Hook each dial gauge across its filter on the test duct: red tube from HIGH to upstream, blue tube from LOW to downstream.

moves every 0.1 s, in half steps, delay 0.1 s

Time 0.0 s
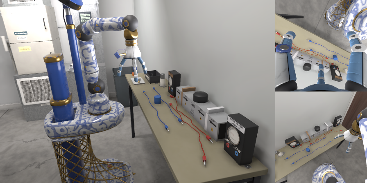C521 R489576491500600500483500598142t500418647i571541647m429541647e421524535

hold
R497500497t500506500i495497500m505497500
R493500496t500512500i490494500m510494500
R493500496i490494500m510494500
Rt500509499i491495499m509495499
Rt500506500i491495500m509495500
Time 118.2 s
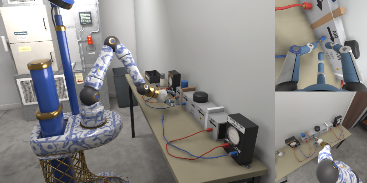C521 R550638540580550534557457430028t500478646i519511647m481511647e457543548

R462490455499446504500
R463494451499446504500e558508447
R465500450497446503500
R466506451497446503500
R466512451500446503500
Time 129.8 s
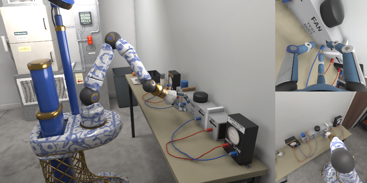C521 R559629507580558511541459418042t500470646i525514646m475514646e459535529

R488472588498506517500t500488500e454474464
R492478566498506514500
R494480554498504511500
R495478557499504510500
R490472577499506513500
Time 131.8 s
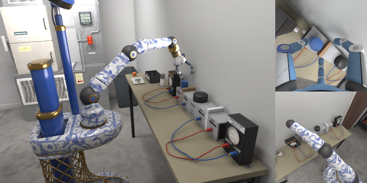C521 R576607580538592497540481410078t500453646i540523646m460523646e483557539

hold
R500512497
R501528496
R501542496
R501550496500498500500
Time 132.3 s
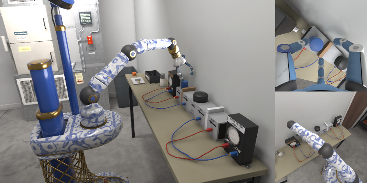C521 R576610579539592497539480410078t500453646i540523646m460523646e482556538

R500548497
R500542500
R500534500
R500526500
R500512500501500499500
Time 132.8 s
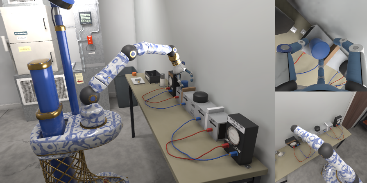C521 R576622579539592497540480411078t500453646i540523646m460523646e482556538

hold
hold
R500500500t500503500i498499500m502499500
Rt500508500i493496500m507496500
Rt500512500i490494500m510494500
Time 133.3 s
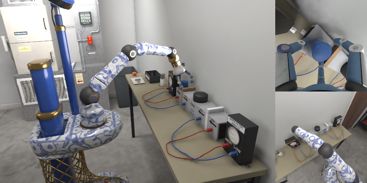C521 R576624579540592498540480410076t500454646i540523646m460523646e482556538

Rt500512500i490494500m510494500
Rt500511500i490494500m510494500
Rt500502499i497498499m503498499
Rt500506498i492496498m508496498
Rt500509497i488493496m512493496
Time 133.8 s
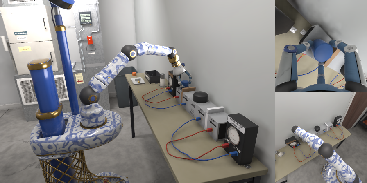C521 R576624579540592498540480410051t500467646i529516646m471517646e482556538

Rt500511497i487493496m513492496
Rt500511497m513492495
hold
hold
R497488500
R493478499
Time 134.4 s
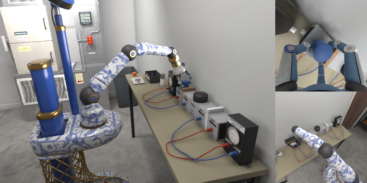C521 R576624579539592498540480410047t500469646i527515646m472516646e482556538

R477478496
R459486492
R436492488e455446476
R416496483m512491495
R404500484
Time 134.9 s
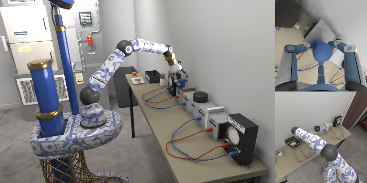C521 R567620578540592498540480410047t500469646i527515646m472516646e475547535

R402506490
R404520502
R409534515
R418548531
R430558539
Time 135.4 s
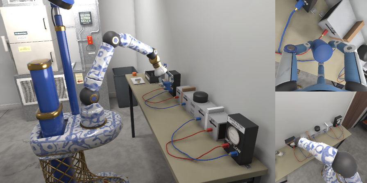C521 R541624577540591498540480410047t500469646i527515646m472516646e458535531

R447568535
R463574526
R480570514
R493558505
R500544500
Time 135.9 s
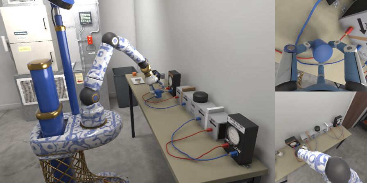C521 R528643585540592497540480410047t500469646i527515646m472516646e457538539

R500532500
R500522500
R500514500t500508498i492495498m509493497
R501508499t500503499i497498499m503498499
Rt500499500i500500499m499500500
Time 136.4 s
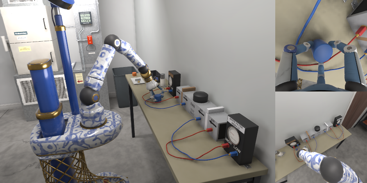C521 R528651585540592497540480410047t500469646i527515646m472516646e459541543

Rt500498500i500500499m499500500
Rt500498500i501501500m498501500
Rt500497500i501501500m498501500
Rt500494500i505503500m494503500
Rt500491500i508505500m492504500
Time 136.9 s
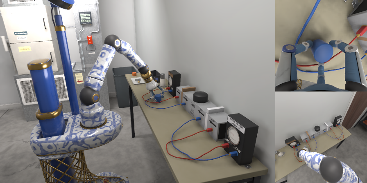C521 R528651585539592497540480410053t500465646i529517646m470518646e459541543

hold
Ri505503501m496502501
Rt500498501
hold
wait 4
R499484499
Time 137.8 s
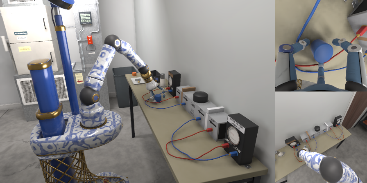C521 R528651585539592497540480410071t500457647i538522647m462521647e459541543

R499464499
R499444499
R496430499
R477416496
R459410492
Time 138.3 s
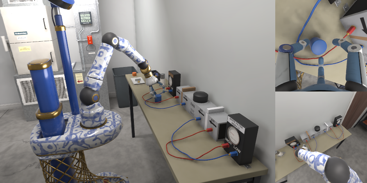C521 R528640584540592497540480410071t500457647i538522647m462521647e455537538

R450420490
R454436491
R473464494
R490488499
hold
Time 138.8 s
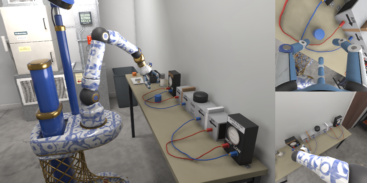C521 R517621582540592498540480410071t500457647i538522647m462521647e444529528

hold
hold
hold
hold
hold
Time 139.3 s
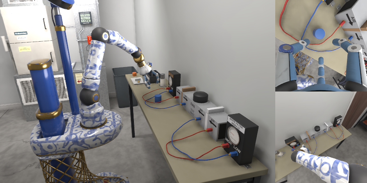C521 R517621583540592497540480411071t500457647i538522647m462521647e445529528

hold
hold
hold
hold
hold
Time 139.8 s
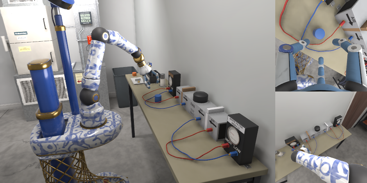C521 R517621583540592497540480411071t500457647i538522647m462521647e445529528

done
